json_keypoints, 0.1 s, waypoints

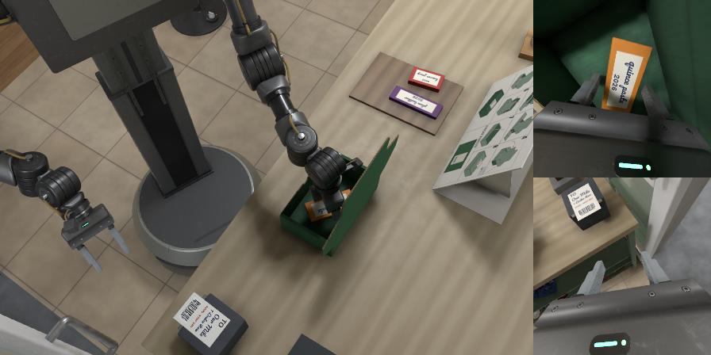R 421 -280 135, 71 8 -70, 10 -99 0, 64. L 543 268 31, 2 9 -100, 97 -23 0, 74. Base. Camera 1010 -88 1265, -45 18 -88, 51 86 -8
{"right": {"points": [335.1, -288.8, 219.0, 416.5, -237.8, 135.6, 425.0, -321.7, 135.3]}, "left": {"points": [541.1, 257.2, 150.3, 588.7, 257.0, 30.6, 497.6, 278.4, 30.9]}, "base": [0.0, 0.0, 0.000]}

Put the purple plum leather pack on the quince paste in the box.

{"right": {"points": [335.0, -288.8, 220.0, 416.2, -238.5, 136.0, 423.9, -322.4, 135.5]}, "left": {"points": [540.1, 257.5, 168.6, 588.4, 256.8, 49.2, 497.5, 279.2, 49.0]}, "base": [-0.1, 0.0, 0.000]}
